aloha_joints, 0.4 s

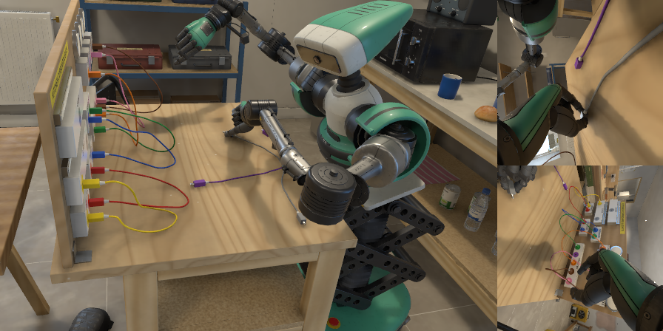R joints 142 78 -85 118 97 -65 -40, 556 -264 183, 66 -25 -71, 35 94 0, 18, tips 15 24 124, 16 70 126, 6 43 74, -10 40 66, -21 39 60. L joints 109 40 -82 128 93 -39 -60, 425 -105 13, 55 -49 -68, 66 75 0, 1, tips 15 -34 124, 17 -57 125, 6 -44 72, -10 -41 63, -21 -39 57. Torso joints 88. Base. Camera 715 1016 569, -26 -83 -50, -96 25 9
[1.907, 0.698, -1.430, 2.230, 1.618, -0.679, -1.048, 0.01, 0.015, -0.034, 0.124, 0.017, -0.057, 0.125, 0.006, -0.044, 0.072, -0.010, -0.041, 0.063, -0.021, -0.039, 0.057, 2.479, 1.370, -1.481, 2.055, 1.690, -1.139, -0.700, 0.18, 0.015, 0.024, 0.124, 0.016, 0.070, 0.126, 0.006, 0.043, 0.074, -0.010, 0.040, 0.066, -0.021, 0.039, 0.060, 0.088, 0.000, 0.000, 0.000]

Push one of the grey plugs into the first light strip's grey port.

[1.916, 0.702, -1.418, 2.233, 1.624, -0.683, -1.016, 0.00, 0.017, -0.051, 0.118, 0.019, -0.038, 0.118, 0.006, -0.044, 0.067, -0.010, -0.041, 0.059, -0.021, -0.040, 0.054, 2.479, 1.370, -1.481, 2.056, 1.690, -1.139, -0.700, 0.18, 0.015, 0.024, 0.124, 0.015, 0.070, 0.126, 0.006, 0.043, 0.074, -0.010, 0.040, 0.066, -0.021, 0.039, 0.059, 0.088, 0.000, 0.000, 0.000]
